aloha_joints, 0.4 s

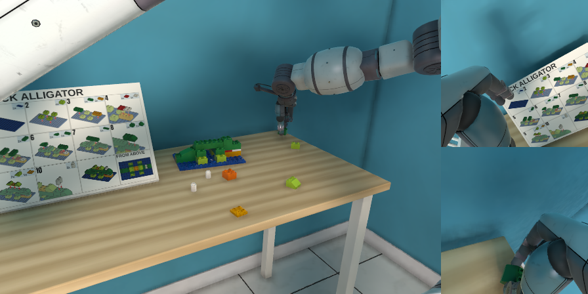R joints 57 40 -65 69 22 -74 95, 788 -434 778, 3 -3 -100, 54 -84 4, 12, tips 21 35 152, 23 80 154, 9 54 83. L joints 33 53 -3 112 50 -89 20, 637 451 1132, 0 0 -100, -100 0 0, 119, tips 21 14 152, 30 -130 154, 6 -130 154. Torso joints 561. Base. Camera -151 461 1199, 78 -50 -37, -53 -85 1
[0.576, 0.930, -0.056, 1.960, 0.877, -1.546, 0.343, 1.00, 0.021, 0.014, 0.152, 0.030, -0.130, 0.154, 0.006, -0.130, 0.154, 0.991, 0.703, -1.142, 1.209, 0.378, -1.289, 1.653, 0.10, 0.021, 0.035, 0.152, 0.023, 0.080, 0.154, 0.009, 0.054, 0.083, 0.561, 0.000, 0.000, 0.000]

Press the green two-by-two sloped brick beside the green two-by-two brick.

[0.576, 0.930, -0.057, 1.959, 0.876, -1.546, 0.342, 1.00, 0.021, 0.014, 0.152, 0.030, -0.130, 0.154, 0.006, -0.130, 0.154, 0.984, 0.827, -1.170, 1.384, 0.425, -1.160, 1.472, 0.00, 0.023, 0.059, 0.145, 0.027, 0.058, 0.147, 0.009, 0.055, 0.079, 0.561, 0.000, 0.000, 0.000]
